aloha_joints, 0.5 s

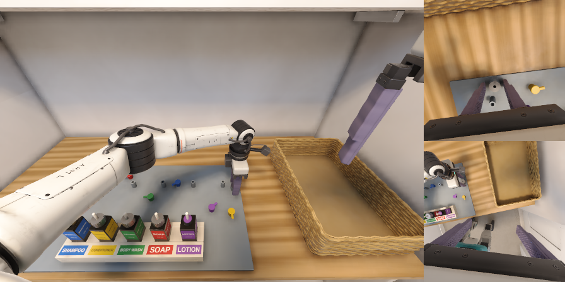R joints 141 36 -112 96 -50 97 -125, 405 -173 392, 0 0 -100, 0 -100 0, 128. L joints 76 11 -89 56 -101 82 -23, 571 86 26, 0 0 -100, -93 -36 0, 50. Torso joints 402. Base. Head 20 37. Camera 152 30 565, 75 27 -60, 34 -94 0
[1.329, 0.198, -1.545, 0.979, -1.759, 1.423, -0.407, 0.39, 2.452, 0.626, -1.947, 1.683, -0.868, 1.685, -2.180, 1.00, 0.402, 0.000, 0.000, 0.000, 0.348, 0.649]

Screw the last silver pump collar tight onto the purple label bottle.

[1.327, 0.195, -1.545, 0.974, -1.759, 1.421, -0.409, 0.17, 2.452, 0.626, -1.948, 1.682, -0.868, 1.685, -2.180, 1.00, 0.402, 0.000, 0.000, 0.000, 0.348, 0.649]
